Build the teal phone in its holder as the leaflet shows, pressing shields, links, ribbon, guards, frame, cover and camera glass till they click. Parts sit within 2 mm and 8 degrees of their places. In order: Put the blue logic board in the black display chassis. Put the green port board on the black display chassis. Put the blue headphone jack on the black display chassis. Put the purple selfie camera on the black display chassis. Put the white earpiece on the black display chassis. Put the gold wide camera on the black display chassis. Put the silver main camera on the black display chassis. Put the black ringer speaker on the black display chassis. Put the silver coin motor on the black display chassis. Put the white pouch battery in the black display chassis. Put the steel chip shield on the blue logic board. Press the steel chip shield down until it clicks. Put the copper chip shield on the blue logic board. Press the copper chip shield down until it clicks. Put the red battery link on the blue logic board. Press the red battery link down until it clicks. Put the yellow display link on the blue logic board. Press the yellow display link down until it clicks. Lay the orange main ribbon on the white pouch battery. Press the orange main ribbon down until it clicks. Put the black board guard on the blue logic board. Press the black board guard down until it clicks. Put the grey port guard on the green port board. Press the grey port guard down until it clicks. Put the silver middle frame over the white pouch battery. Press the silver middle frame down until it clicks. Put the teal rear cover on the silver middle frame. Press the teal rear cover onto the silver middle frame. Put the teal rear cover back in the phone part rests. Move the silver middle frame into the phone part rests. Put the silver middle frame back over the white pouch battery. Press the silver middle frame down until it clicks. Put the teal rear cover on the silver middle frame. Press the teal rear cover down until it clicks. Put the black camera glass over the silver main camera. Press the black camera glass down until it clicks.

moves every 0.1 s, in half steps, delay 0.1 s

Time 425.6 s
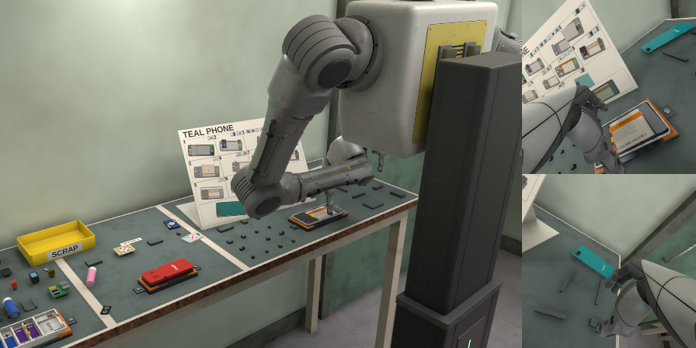C521 R599649659501600499454501589063t512511634i526591636m507591636r489543572e682548620 L546659596500600500569500428071t509510633i517393636m506453582r489457571e502613513

Lt501498501i500498499
R490500507 L493490490500502500500t501493501i500501500
R475504522 L482478481500504500500t502489501i500504500e472494492
R457510543 L459476460500508500500t502488500i500505499e445494471
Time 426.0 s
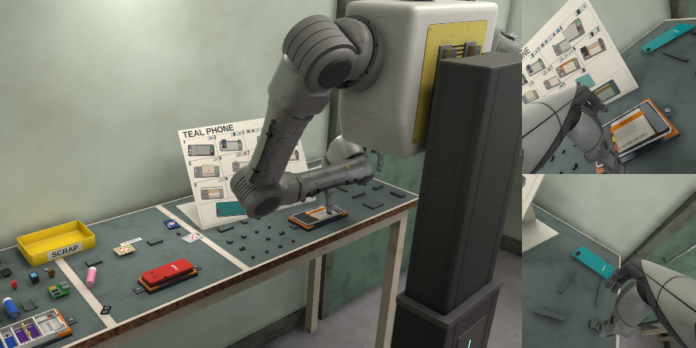C521 R597650661500600499454501589063t512511634i526591636m507591636r489543572e680550622 L544657595500600500568500427061t510503634i517398637m506453580r489457571e500612512

R439512560 L435484438500512500500t502489500i500503499e422492444
R429514570502500501500 L420492424500514500500t502490496i500502498e408488426
R428512572 L417494419500516500500t502490493i499504499e406480418
R431514569 L419494418500516500500t503490490i500507496e409472415
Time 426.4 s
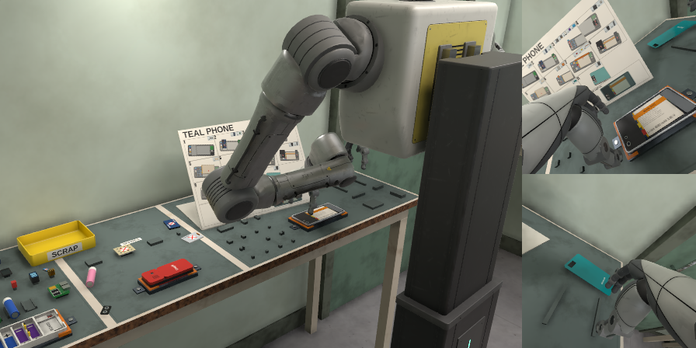C521 R584653675500600499454501589063t512511634i526591636m507591636r489543572e669558628 L529654581500600500561500421045t512489631i516402636m506453580r489457571e482610498

R432514571 L419494420500516500500t503490492i500510493e414464409
R443512559504500501500 L419494420498516501500t502490495i500510490e418456408
R458508542 L419494420498516501500i500510491e421446407
R476504524 L419492420500516500500i501509495e425438404
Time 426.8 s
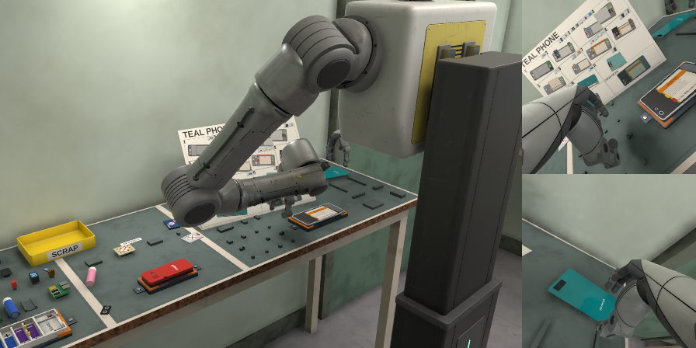C521 R572656688500600500453500589063t512511634i526591636m507591636r489543572e656564633 L512653566500600500551500414026t515477622i516416626m506453580r489457571e464601479

R487500512 L419492420500516500500t499501503i501505500m500500499e432430401
R494498506 L419494420500514500500t498508503i500501499m501500500e439422402
R496500501 L419494420499514498500t499506500i500502499e447414403
L420494422499516498500t500500497e456408405
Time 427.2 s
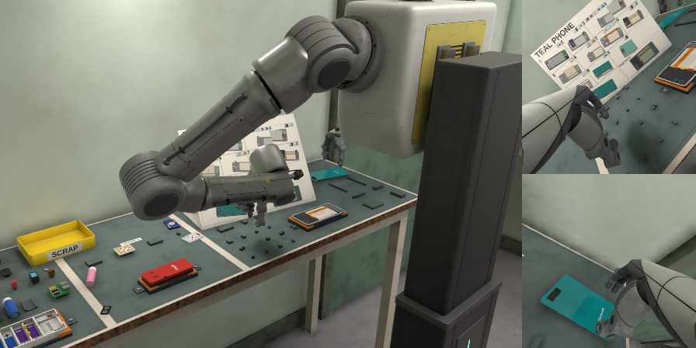C521 R570657690500600501453499588063t512511634i526591636m507591636r489543572e653565633 L495652550500600500541500409029t514482625i517421624m507453580r489457571e451586458

L417494421500516500500t501496497e465404406
L419494420500516500500t501495499m499500500e475402411
L419494420500516500500t501495500e483402417
L418492423500516500500t501486497i502515495m500500498r500500499e492404425
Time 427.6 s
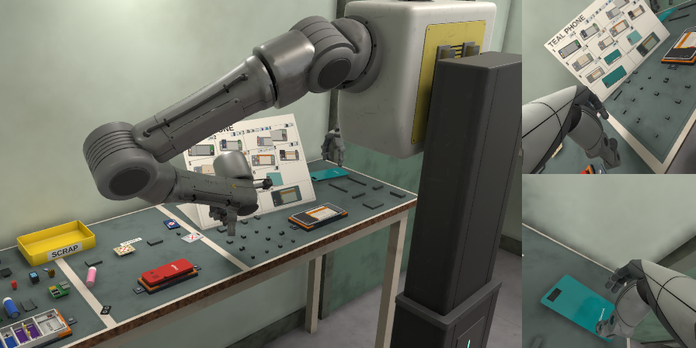C521 R570657690500600501453499589063t512511634i526591636m507591636r489543572e653566633 L478651534500600500530500405023t515477622i517423623m506453580r489457571e445566439

L418494423500516500500t500501500i500500501m500500499e498408432
R500498500 L420494422499514498500t500501500i500498501m500500501r500500501e504414438
L419494420500514500500m500500501r500500501e512424442
L419494420500516500500m500500501e516434449
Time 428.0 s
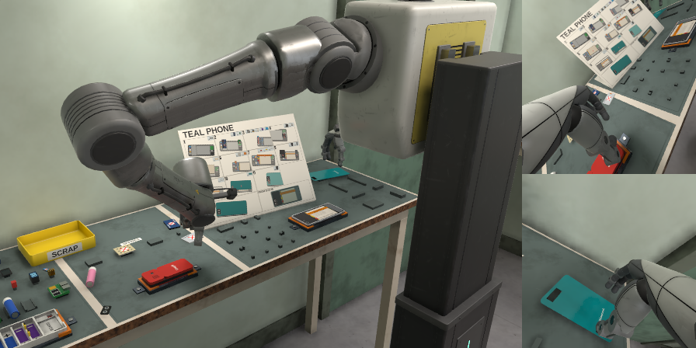C521 R570657690500600501454499589063t512511634i526591636m507591636r489543572e653566633 L461650518500600500520500402020t516475622i517424624m507453580r489457571e446548426

L420494422500516500500e520446454
L420494422499516498500
L422494421499516498500
L438496435500512500500
